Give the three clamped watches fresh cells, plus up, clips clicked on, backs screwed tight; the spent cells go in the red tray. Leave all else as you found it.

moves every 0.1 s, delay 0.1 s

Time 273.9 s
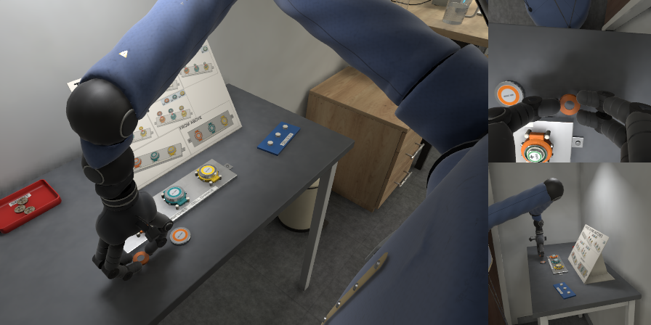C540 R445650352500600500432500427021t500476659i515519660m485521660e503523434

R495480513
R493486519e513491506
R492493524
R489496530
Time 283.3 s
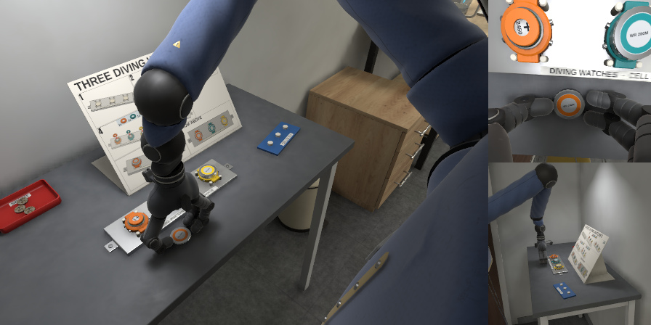C540 R462657370500600500568500573040t500467659i515531660m485529660e519507438

Ri500495500m500495500
Rt500499500i500495500m500499500
Rt500501499i500498499m500498499
Rt500505498i500496498m500495498
Rt500509496i500494497m500493497
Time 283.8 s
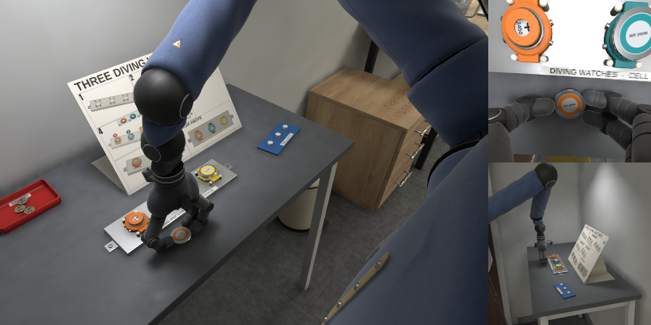C540 R462657370500600500568500573037t500469659i515528660m485528660e519507438

Rt500507498i500495498m500495498
Rt500507497m500494497
Rt500508497i500494497
Rm500493497
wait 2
R500496498
R500492498
R500485499
R499480499
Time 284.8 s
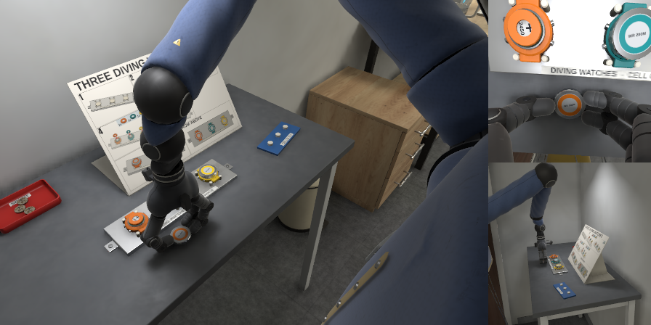C540 R462655369500600500568500573037t500469659i515528660m485528660e521505438

R494476500
R489476501e508487495
R481481504e502490494
R473487506e495496494
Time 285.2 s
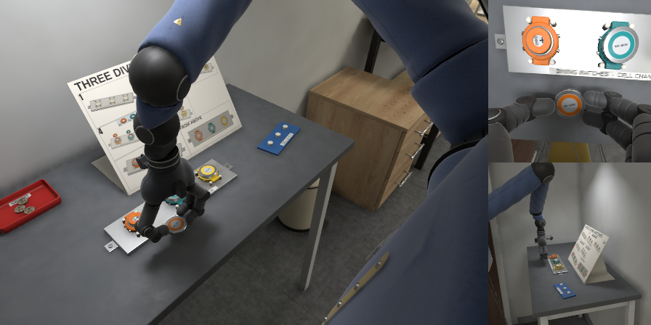C540 R459645370500600500568500573037t500469659i515528660m485528660e524500436

R464494508e487503493
R457499510e482507492
R462503508
R471505506t500510496i500493497m500492497
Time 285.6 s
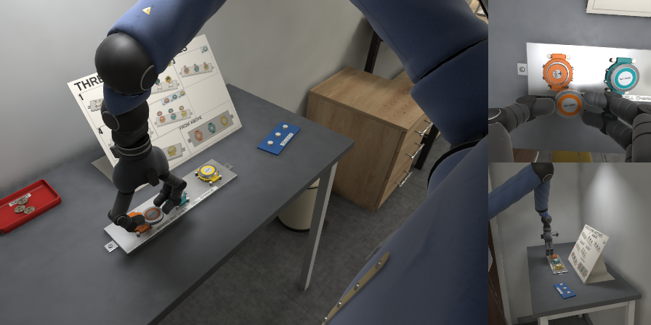C540 R443644374500600499568500573037t500469659i515528660m485528660e517501432

R484506503
R493506500t500511496i500492497m500491497
R498504499
hold
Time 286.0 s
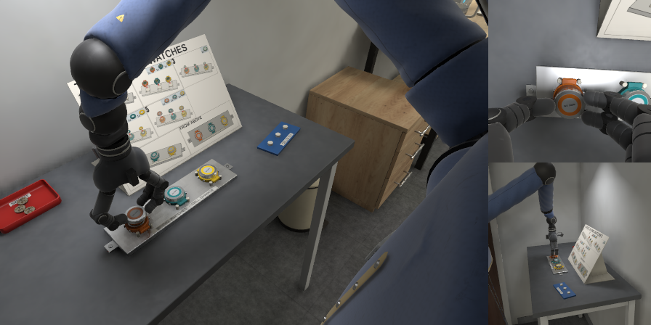C540 R437647376500600500568500573036t500469659i515528660m485528661e514504431

hold
hold
R500502498
R500505497
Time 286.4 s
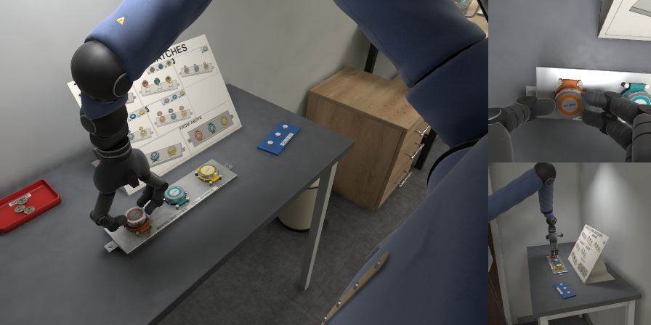C540 R437648376500600500568500573036t500469659i515528660m485528661e513504431

R500505498
R500503499
R500501499
hold
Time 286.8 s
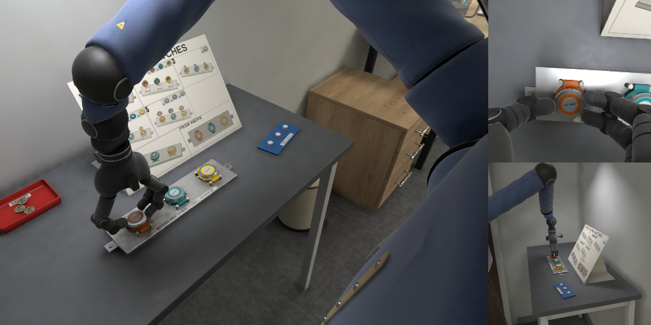C540 R437649376500600500568501573036t500469659i515528661m485528661e513505432

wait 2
R500501499500502500500
R500501499500512500500
R500501499501524500500
R500501499501536500500e498511506
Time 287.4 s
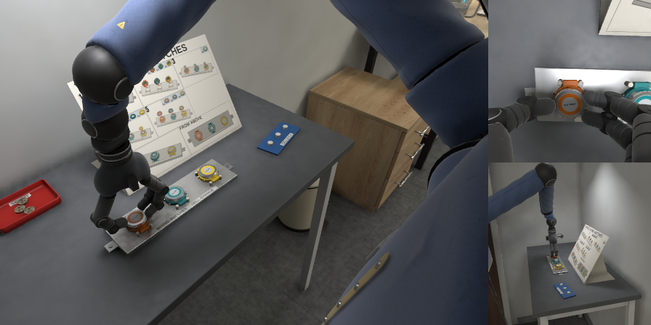C540 R437649376500600499576501564036t500469659i515528661m485528661e513507433

R500501499500545500500
R500501499500548500500e499516510
R500501499500549500500
R500501498500549500500e499516509
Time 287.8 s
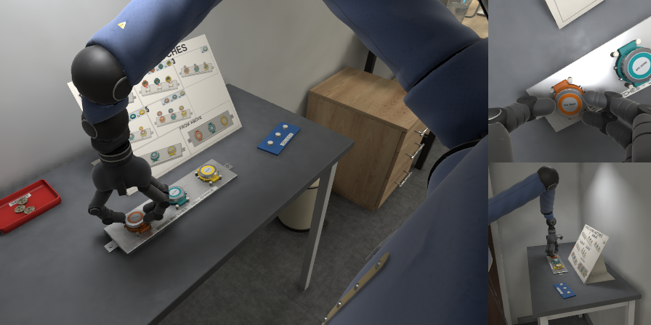C540 R437649376499600500600501506036t500469659i515528661m485528661e513512437

R500501498500550500500
R500501498500549499500e499516509
R500501499499550499500
R500501498500549500500e499516508
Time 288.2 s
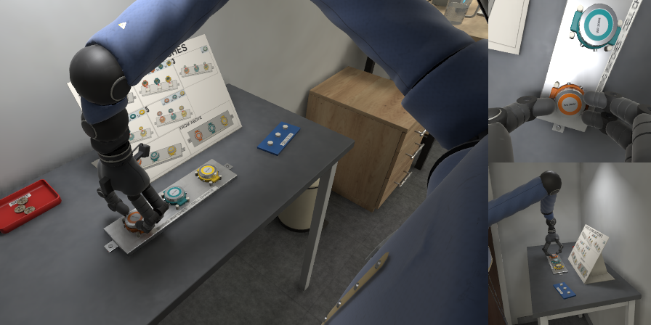C540 R437649376500600500578500438036t500469659i515528661m485528661e513519440

R500501498500549500500
R500501498500549500500e499515507
R500501498500549500500
R500501498500549500500t500510496i500490496e499515507
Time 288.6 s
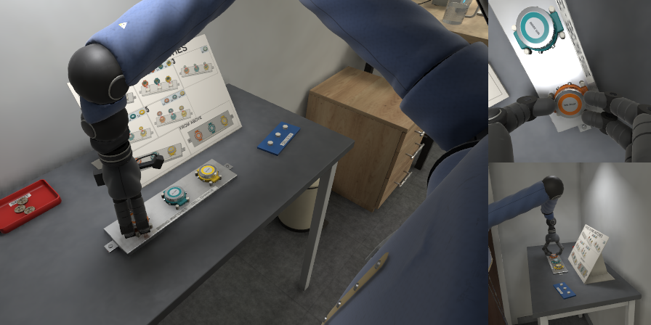C540 R437649376500600501518501402036t500469659i515528661m485528661e513524443

R500501498499549500500
R500501498499549500500e499516506
R500501498499550499500
R499501498500549500500e499514505
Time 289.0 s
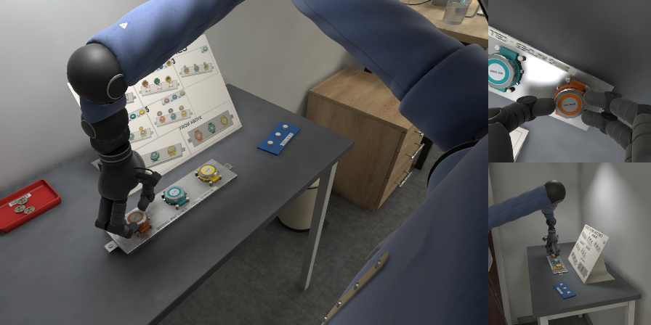C540 R437649376500600500448500414036t500469659i515528661m485528661e512529445

R499501498500549500500
R500501498500550500500
R500501499499549500500e502514507
R500501499499547500500
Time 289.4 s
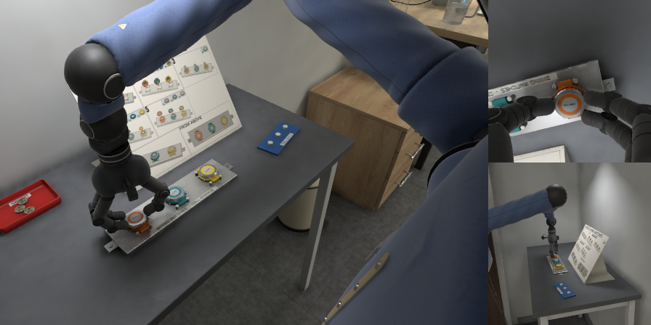C540 R437649376501600500405501470036t500469659i515528661m485528661e512534447

R500501499500537500500e501500501
R499501498500524500500e501487496
R499501498500513501500
hold
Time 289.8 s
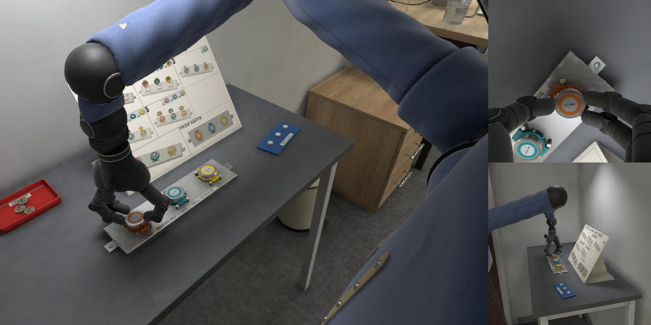C540 R437649376501600500401501517036t500469659i515528661m485528661e513532446

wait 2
Rt500505498i500495498m500496499
Rt500501500i500500501m500499500
Rt500498500i500502500m500502500
Rt500497500i500503500m500503500
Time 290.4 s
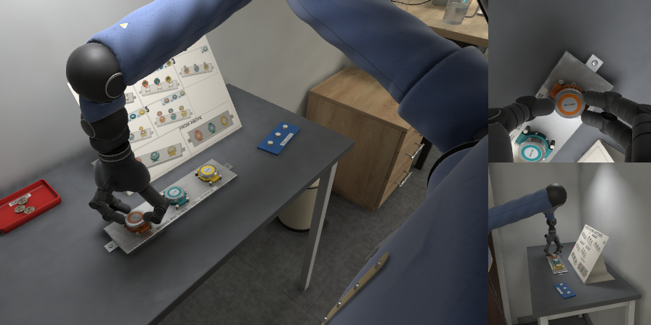C540 R437649376500600499402500518037t500468659i515528661m485528661e513532446

R500500499t500497500i500504500m500504500
hold
hold
Rt500501500m500501500
R500499498501493500500i500501499e499486494
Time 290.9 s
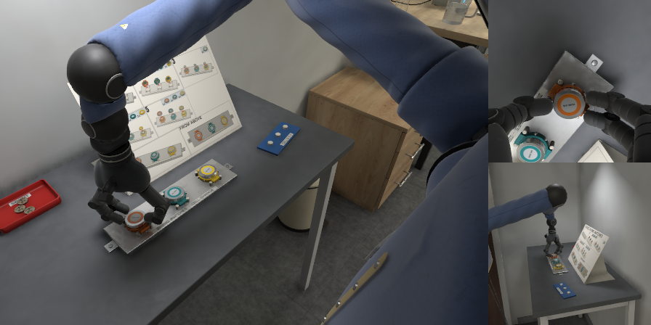C540 R437650376500600499402500518043t500465659i515531661m485531661e513532446

R500499498501482500500i500500499m500500499e499474488
R500498498500469500500
R500499499500458500500e501487494
R500499499500452500500
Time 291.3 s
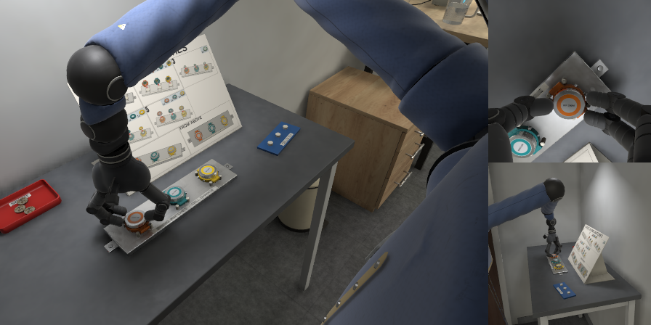C540 R437650375500600500401500485042t500466659i515532660m485531660e513523442

R500499499500450500500e500487493
R500499498500451500500e500494497
R500498499501453500500
R501499498500455500500
